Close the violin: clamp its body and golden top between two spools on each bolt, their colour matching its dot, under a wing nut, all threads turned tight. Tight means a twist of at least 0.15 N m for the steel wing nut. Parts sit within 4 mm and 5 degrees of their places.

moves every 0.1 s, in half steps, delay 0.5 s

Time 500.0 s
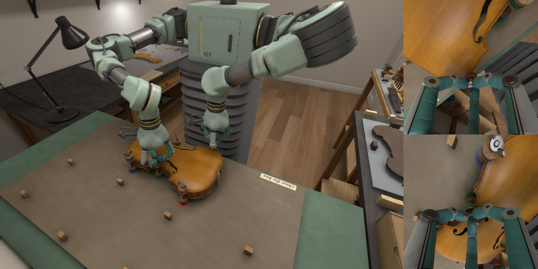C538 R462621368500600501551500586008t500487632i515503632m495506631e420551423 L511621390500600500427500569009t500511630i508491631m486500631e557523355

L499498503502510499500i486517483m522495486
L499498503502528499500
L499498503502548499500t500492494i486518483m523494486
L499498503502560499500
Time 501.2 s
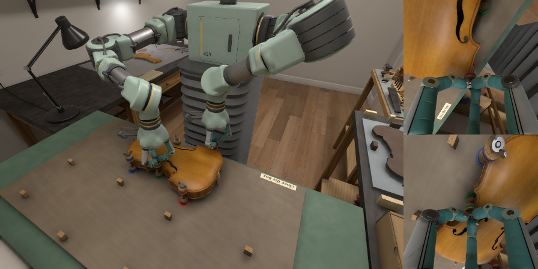C538 R462621368499600501547500588008t500487632i515503632m494506631e420551423 L511621390500600500448500585008t500510630i509490632m489503628e555521356

R499496503496492498500t500499500i501500500m499500500 L500498500502488499500t500501500i501500500m499500500
R499496503496496498500t500498500i502501500m498501500 L500498500502494499500t500503500i502499500m498499500
R499496503497502499500t500496500i503502500m496502500 L499498503500500500500t500504500i504498500m497498500
R499498503499502498500t500495500i503502500m495503501 L499496503500500500500t500505500i505497500m496496500
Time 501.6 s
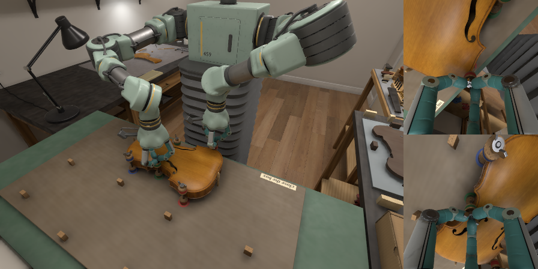C538 R462621368499600501547499588008t500487632i515503632m494506630e420550423 L511621390500600499436500577007t500510630i510491632m489503628e556522355

R499496503500496500500t500486500i510509500m485507502 L500496504500496500500t500513502i512495501m487489503
R499492503t500483501i508509500m485507502 L501492502500494500500t500513503i511496501m486482504
R499486503t500492500i499504500m493502501 L501488502t500505502i504500501m491487504
R501474502t500498500i500503500m494502501 L501476502t500504501i504500500m493484502
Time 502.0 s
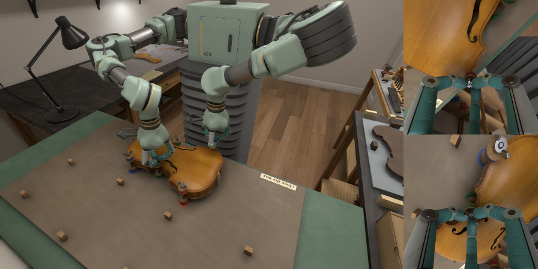C538 R462621368500600500545500590011t500486633i517504633m494506630e420550423 L511621390500600500433500574009t500511630i510491632m487504629e557523355

R500464504t500503500m497501500 L500466500500498500500m500495501
R499456514499496498500t500502500 L496456493500490500500m502499500
R498456532500492500500 L489456481500478500500m504503500
R493468562500484500500 L476468459500458500500e517482502
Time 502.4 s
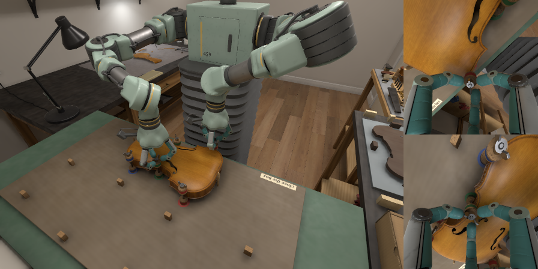C538 R462621368500600500544500590033t500473633i524511633m483511632e419550423 L511621390500600500432500573030t500523631i519487632m477496630e557523355

R489482592500474500500 L462482432500438500500
R484492626500462500500 L448492403500418500500
R482496647500454500500 L437496382500404500500
R481498660500450500500 L429498368500394500500
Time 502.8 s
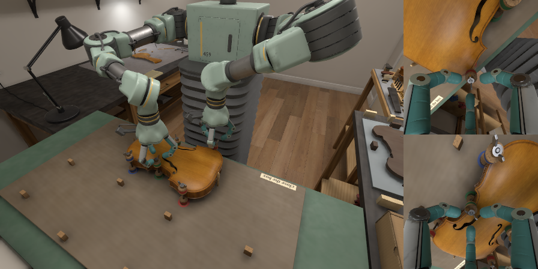C538 R462617369500600500543500590038t500472633i523513633m477513632e419547423 L511617389500600500431500572040t500526632i523487632m474484633e558520355

R481498657502452499500 L425498361498390501500
R484498635502460499500 L429498363498390501500
R489498607502468499500 L434498372498396501500
R493498571 L446498393500410500500
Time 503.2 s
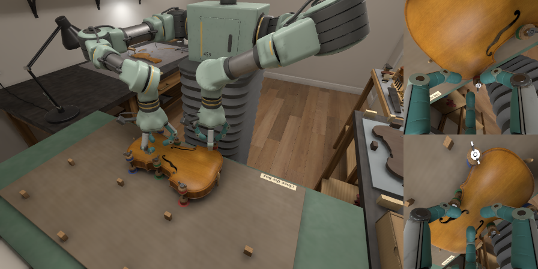C538 R461613380500600499532501595038t500473633i524513633m477514632e411545430 L506613380500600501413500550038t500527632i523487632m477486633e561518355

R498498543502488499500 L458498418500428500500
L473496446498450501500
R502498511501496502500 L484496470498470501500
L494498485497484499500
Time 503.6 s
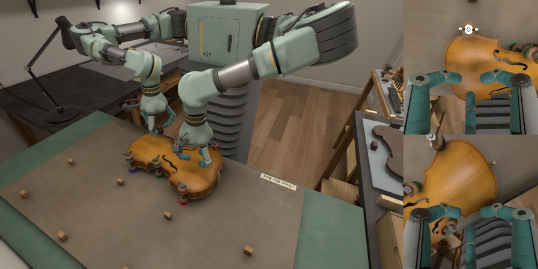C538 R458613404500600499507501600038t500473633i524514633m477514632e400543443 L494613359500600501400500494038t500527632i523487632m477486633e557523355

hold
R502496503500500500500
hold
hold
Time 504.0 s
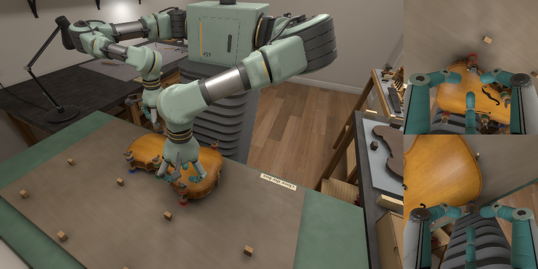C538 R457613413501600500498500600038t500473633i524514633m477514632e397543448 L486613344500600501412501452038t500527632i523487632m477486633e551527355

hold
hold
hold
hold
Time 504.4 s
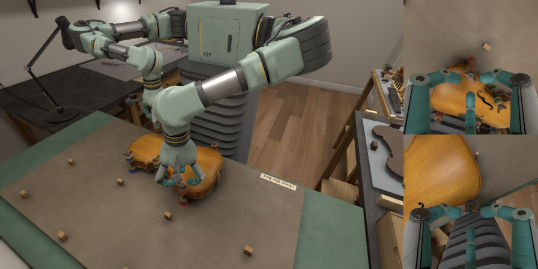C538 R457613414500600500497500600038t500473633i524514633m477514632e397543447 L485613342501600501416501446038t500527632i523487632m477486633e549528355

hold
L503498501
hold
hold
L504498502
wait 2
R503500501500498500500 L501498502501498502500
R503506501500490500500 L501500502499486503500
R503514501500482500500 L502506503499470503500
R503528501500474500500 L500516504498442501500
R501538502500470500500 L500524504500422500500
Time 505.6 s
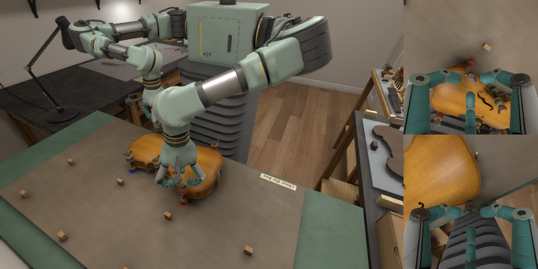C538 R457613414500600500497500600038t500473633i524514633m477514632e397543448 L485614342501600500416501446038t500527632i523487632m477486633e549528355

R501540502 L500530504500432500500
R501532502 L500532504
L500526504
R503508501498498501500t500505500i496498500m503498500 L502518503t500496500i497502500m503502500
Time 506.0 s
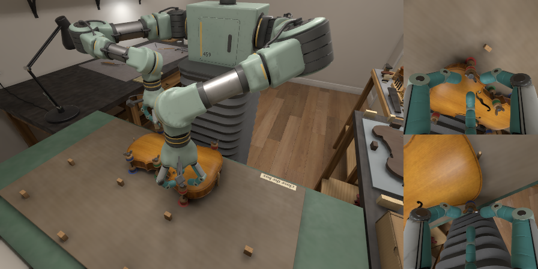C538 R457614413500600500491500600038t500473633i524514633m477514632e397543447 L485614342500600500421500439038t500527632i523487632m477486633e550528355

Rt500506500i495498500m504498500 Li496502500m504503500
Ri495498500m504498500 Lt500496500i496502500m504503500
Rt500503500i495497500m504498500 Lt500497500i496502500m504503500
Rt500503500i495497500m504497500 L501498502t500497500i496502500m504502500
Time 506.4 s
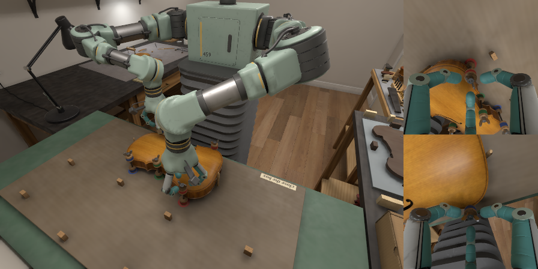C538 R457620414501600500480500598038t500473633i524514633m477514632e397546447 L485619342500600500445500416038t500527632i523487632m477486633e550532355

Rm504497500 Lt500497500i496503500m504502500
Rt500503500i495497500m504497500 Lt500497500i496503500m504502500
Rt500504500i495497500m504498500 Lt500497500i496503500m504503500
Rt500504500i500500499m504498500 Lt500496500i499500500m504503500
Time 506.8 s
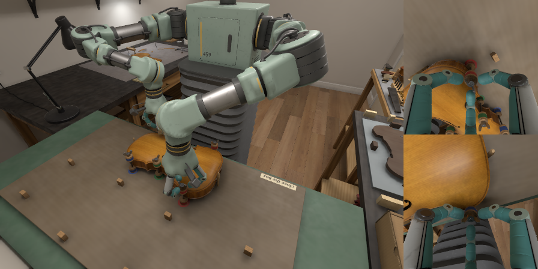C538 R457621413500600500479500598029t500478633i519512633m480512632e397547447 L485621342500600500446500416029t500523632i520489632m480489633e549534355

Rt500504500m504498500 Lt500496500i501500500m499500500
Rt500499500i501501499m504498500 Lt500496500m499500500
R502498503m504498500 Lt500496500i501500500
Rt500503498i495498498m504498498 Lt500496500
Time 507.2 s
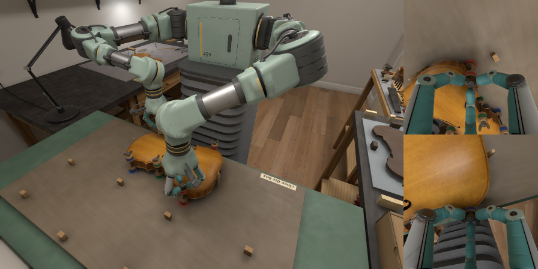C538 R457621413500600500479500598020t500481633i515509633m485509632e397547447 L485621342500600500446500416021t500519632i516491633m484491633e549534355

Rt500510494i489494493m510494492 Lt500496500
Rt500513492i485492489m513493488 Lt500499499i496502498m504502498
Rt500511493i488494491m513492489 Lt500494495i489507492m512507492
Rt500510494i488494491m514491488 Lt500489491i482511486m518511486
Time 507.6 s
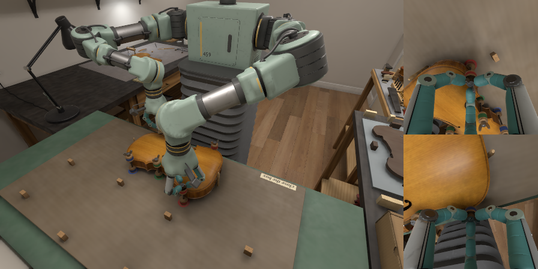C538 R457621413500600500480500598016t500483633i515508632m488507633e397547447 L485621342500600500446500416017t500515633i516491633m485491633e549534355

Rt500511493i486494489m516490486 Lt500487490i482511485m518512484
Rt500512492i484493488m518489484 Lt500486490i483512485
Lt500487491
Lm516513485
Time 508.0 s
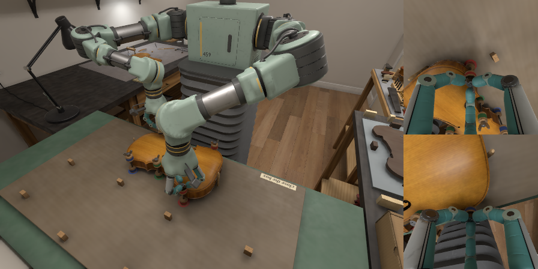C538 R457622413500600500480500598010t500487631i512505631m489506632e397547447 L485621342500600500446500416015t500512633i515491633m486491633e549534355

hold
hold
hold
hold
L502492503
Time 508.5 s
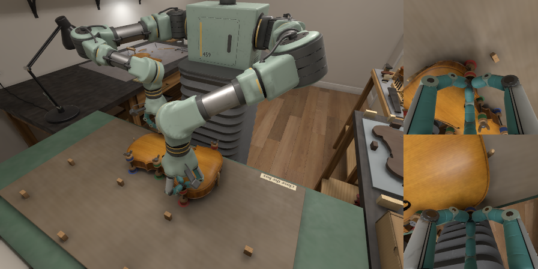C538 R457622413500600500480500598009t500487631i511505631m489506632e397547447 L485622342500600500446500416009t500511631i511492632m490491632e549534355

hold
Li485513485m515514484
Rt500508495i488497492m514490488
Ri489498493m513491489
Ri488497492m514490488
Rt500510494i487496490m515489486
R502496503500502500500t500512492i484495487m518488483 L502492503500502500500
R504496502500518500500 L502492503500520500500
R504496502500538500500 L502492503500538500500
R502496503500554500500t500511492 L502492503500554500500
R502496503500562500500 L502492503500560500500t500487491i486515484m515514483
R502496503500564500500m516486482 L502492503500564500500
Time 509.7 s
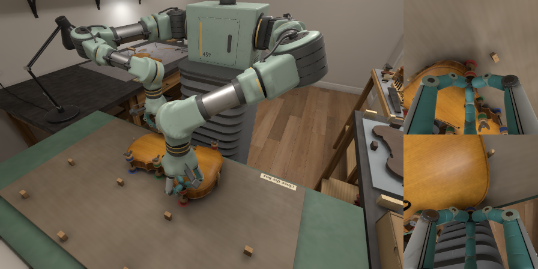C538 R457622413500600500480500598009t500487631i511505631m489506632e397547447 L485621342500600500446500416009t500511631i511492632m490492632e549534355

R502494503500566500500 L502492503500564500500
R502494503500566500500i482497486 L502492503500566500500t500487491i489517484m517511483
R499494503501564502500 L502492503500562500500i492518486m517510484
R500496504501552502500i481499486 L500492504500552500500
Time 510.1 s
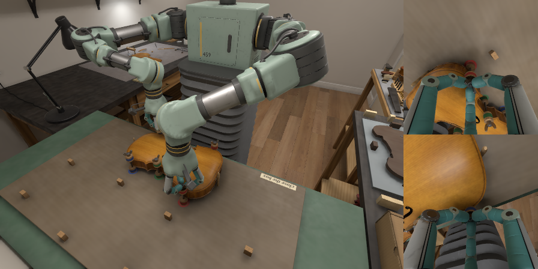C538 R457622413501600500494500600008t500488631i512504631m490507632e397548447 L485621342500600500434500425009t500511631i510491632m489493633e549533355

R500496504499540503500 L500494504500540500500i494520487m517507485
R500496504498530501500t500510493i480501486m516484482 L501494502499530498500
R500496504498526501500 L501494502499526498500t500485489i496522487m516505486
R501498502500494500500 L502496503500494500500
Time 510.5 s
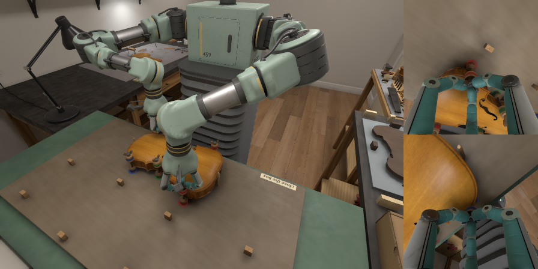C538 R457622413501600500528500596008t500488631i513503631m491507631e397552448 L485621342499600500413499451009t500512632i506489631m487496632e549533355

Li497523487
Ri480503487m515483482
Li497524487m516504487
Ri480503487m514484483
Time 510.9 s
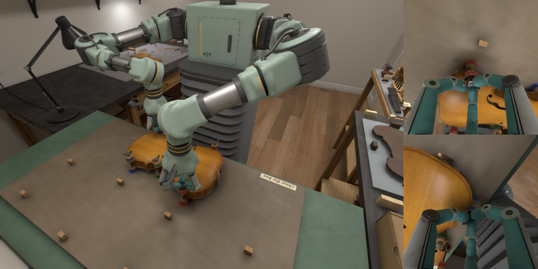C538 R457622413500600500550500586009t500488631i513502631m491507631e397554449 L485621342499600500404499473009t500513633i504488630m488498632e550532355

R501498502500508500500
R502498503501524502500
R502496503499540503500i479504487m515483482
R502496503499552503500m515482481 Lt499484487i497524487m516504487
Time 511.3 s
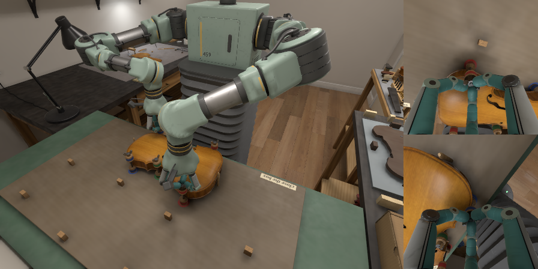C538 R457622413501600500549500587008t500488631i513502631m491507631e397554449 L485621343498600500404498471008t500513633i505489631m489497631e550533355

R502496503498558501500m515483483
R502496503500560500500
R502496503500560500500
R502496503500560500500t500509494i479505487m516482481
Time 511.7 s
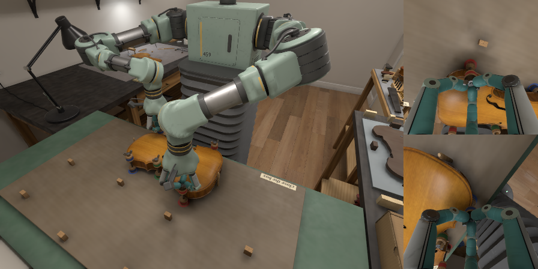C538 R457622413501600500551499586008t500488631i513502631m490507631e397555449 L485621343498600500405499470008t500513633i505489631m489497631e550533355

R502496503500560500500m515482482
R502496503501562502500 Lt499484487m517503487
R501498502500500500500i479508487m514481482 L502496503500500500500
hold
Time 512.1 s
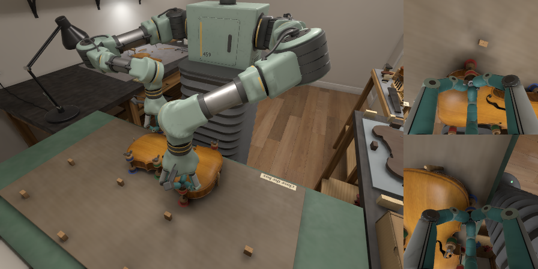C538 R457622413500600500573500568008t500488631i512502631m490507631e397557450 L485621343498600500405499470008t500513633i505489631m489497631e550533355

hold
R503498501i480510488m514480481
Lt499484487i497524488
Lt499484486
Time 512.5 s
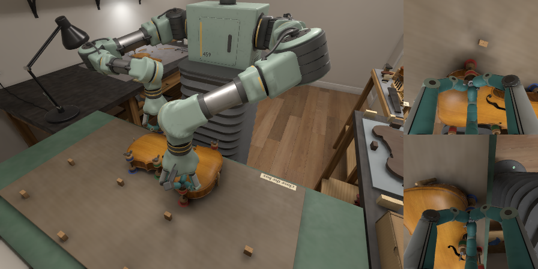C538 R457622413501600500590500543009t500489631i513499630m490508632e397561451 L485621343499600500405499470008t500513633i505489631m489497631e550533355

Lt499484486m517503488
Ri481509489m515479480 Lt499483486
Lt499483486
L501498502t499483486m516502488
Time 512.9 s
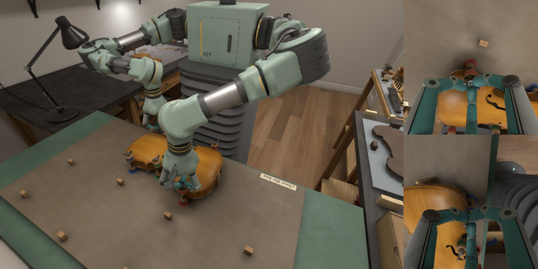C538 R457621414501600500587499550008t500489631i512500630m489508632e397560451 L485621343498600500405498470008t500513633i506489631m489497631e550533355

Lt499483486
Lt499483486
Lt499483485
Lt499483485
Rt500507495i484505491m516484482 Lt499485488i495518489m514503490
R503498501501494502500t500503498i494501497m507493494 L501498502499492498500t500493495i497508496m506501496
R503498501499486503500t500499500i501500500m500500501 L501496502500480496500t500501500i501500500m499500500
R503496501499488503500t500498500i502501500m498501500 Lt500502500i502499500m498499500
R503496501501496502500t500497500i503502500m497502500 L504496502501492497500t500504500i503499500m497499500
R503496501501500502500t500496500i503503500m496502500 L504496502500498500500t500505500i504498500m496498500
R504496502500496500500t500489501i509509501m491505500 L504496502500496500500t500510500i512497501m491494501
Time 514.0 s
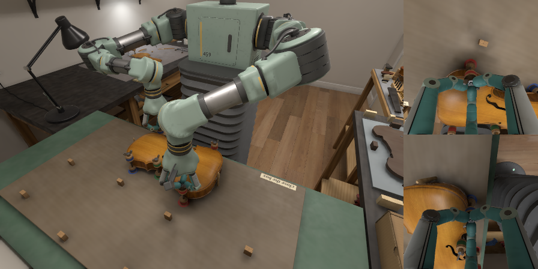C538 R457621414501600500586499551008t500489631i512500630m489508632e397560451 L485621343498600500405499470008t500513633i506489631m490497631e550533355

R504492502t500486503i513514502m489505501 L503494501500494500500t500512500i518494501m488492501
R502490503t500489502i513516502 L503490501i519494501m490492501
R501482502i510514501 L501480502i514499501
R501472502i501504501 L502470503i504502501
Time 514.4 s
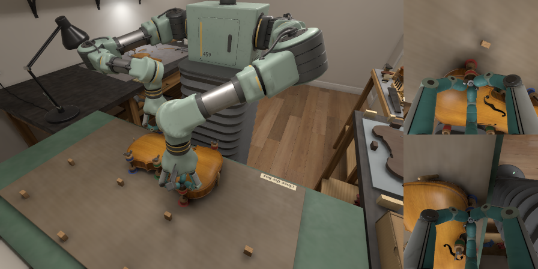C538 R457621413500600500584500555013t500486631i514500630m487509632e397559450 L485621343500600500407500462012t500515633i507487631m488496631e549533355

R498448504t500499499i497499500 L509448507i498504500
R495422508 L518424510
R485402514i497497500 L540404521
R476394523 L563396532
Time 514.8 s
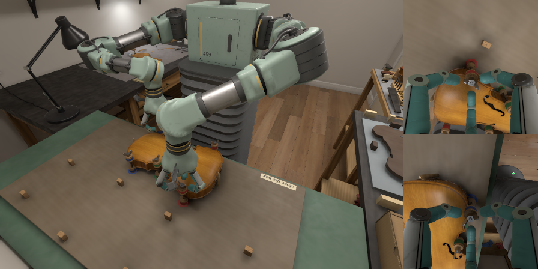C538 R457621413500600500582500557040t500473633i526514632m477514633e398559450 L485620343500600500408500460039t500527633i524482632m477488632e549532355

R462406534 L593408547
R449428544 L615430557
R434456553 L635456567
R424476561 L644478571
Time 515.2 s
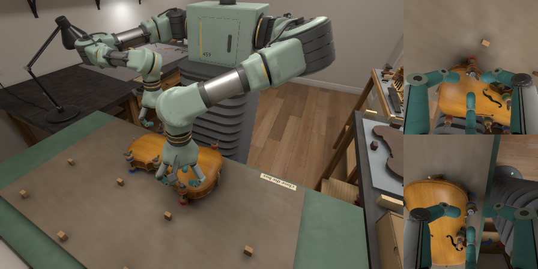C538 R456613414500600500582500557041t500472632i525515632m476514633e397555450 L487612343500600500408500460041t500528633i525485632m476486632e551528355

R418490565 L648490573
R418494565 L649496575
R424498561 L643498573
R432498554 L636498569e629504538
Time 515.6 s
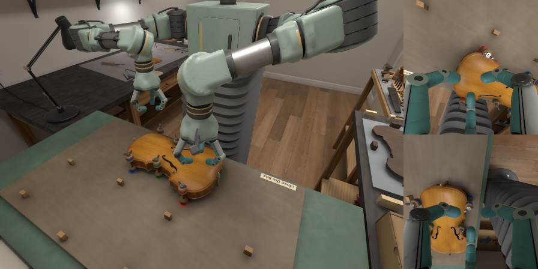C538 R450599419500600499582500557040t500472632i524514632m476514633e392545456 L501599350500600500408500460040t500528633i525486632m476486632e565517355

R447498543 L613498558
R459498533501500502500 L590498547
R474498522 L561500533e562520522
R484498512 L537500520e539524512
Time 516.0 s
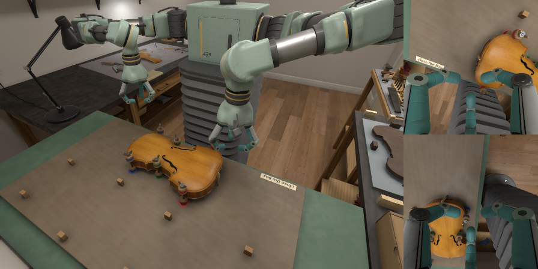C538 R437597428500600500582500557040t500472632i524514632m476514633e386542473 L524597361500600500408500460040t500528633i525486632m476486632e587514358

R492498507 L520498511
hold
R499498503
L504498502
